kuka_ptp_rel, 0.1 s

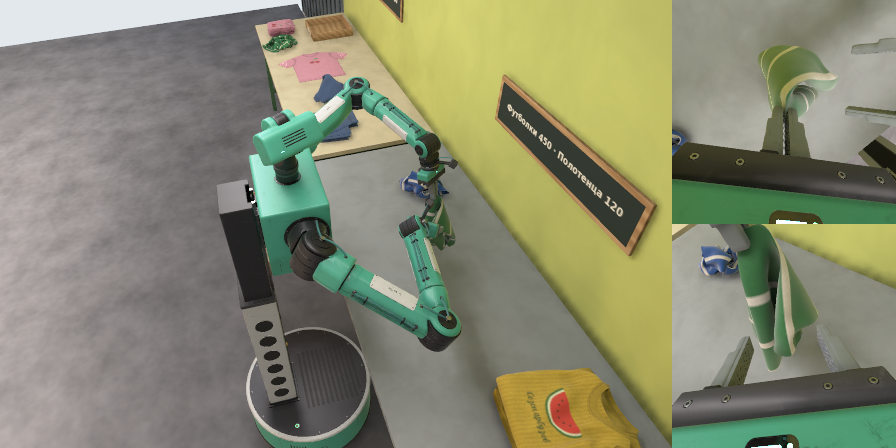R joints 62 37 -79 125 31 -57 46, 541 7 1079, 56 57 -60, 73 -69 3, 73. L joints 106 36 -108 105 98 -66 12, 592 106 1135, 13 -18 -98, -82 -57 -1, 4. Torso joints 761. Base. Camera -22 -1189 2297, 13 73 -68, 97 -23 -6

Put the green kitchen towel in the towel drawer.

R: PTP_REL {A1 -0.21, A2 -0.67, A3 -0.25, A4 -1.83, A5 0.61, A6 1.69, A7 -1.02}
L: GRIP(0.0)
